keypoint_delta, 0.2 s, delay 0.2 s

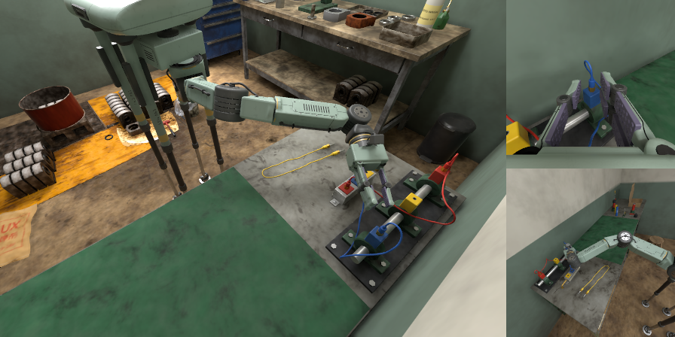R 286 465 309, 1 22 -97, -100 2 -1, 30. Base. Camera 637, -2 74 67, 100 3 0

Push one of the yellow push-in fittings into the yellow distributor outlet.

R485437539533568537530599543 B500500500
